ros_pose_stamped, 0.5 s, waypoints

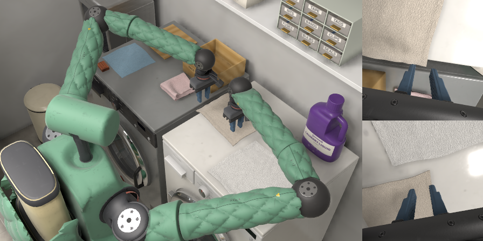R 662 -89 943, 0 0 -100, -100 6 0, 27. L 668 125 941, 0 0 -100, -100 7 0, 29. Base. Camera -224 -897 2265, 41 54 -73, 78 -62 -2
right_pose: {position: {x: 0.6617, y: -0.0888, z: 0.9427}, orientation: {x: 0.684, y: -0.729, z: 0.003, w: 0.000}}
right_gripper: {position: 0.0271}
left_pose: {position: {x: 0.6685, y: 0.1251, z: 0.9408}, orientation: {x: -0.683, y: 0.730, z: 0.000, w: 0.001}}
left_gripper: {position: 0.0291}
base: {forward: 0.0000, left: 0.0000, turn_left: 0.000}

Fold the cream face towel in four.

right_pose: {position: {x: 0.6561, y: -0.0878, z: 0.8658}, orientation: {x: 0.684, y: -0.729, z: 0.002, w: 0.000}}
left_pose: {position: {x: 0.6732, y: 0.1237, z: 0.8650}, orientation: {x: -0.683, y: 0.731, z: -0.001, w: 0.001}}
